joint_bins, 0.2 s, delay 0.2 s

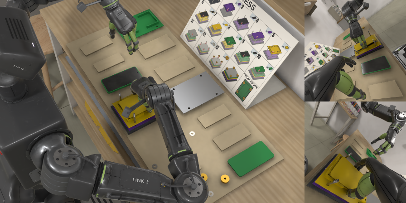R joints 71 38 -77 118 79 -54 -17, 392 3 62, 16 10 -98, 0 99 10, 66, tips 15 7 124, 23 88 125, 7 88 125, -10 43 56, -22 41 51. L joints 67 62 -54 107 104 -76 -34, 435 220 129, 0 0 -100, -26 97 -1, 89, tips 15 5 125, 24 -99 126, 6 -98 125, -10 -40 66, -21 -39 59. Torso joints 335. Base. Camera 3 -709 1191, 30 50 -81, 85 -52 0

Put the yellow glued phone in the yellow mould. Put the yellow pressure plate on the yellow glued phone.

132 123 124 129 118 120 135 136 128 128 128 128 128 128 128 128 128 128 128 128 128 128 128 128 128 128 128 128 128 128 237 128 128 128 128 128 128 128 128 128 128 128 128 128 128 128 128 128 128 128
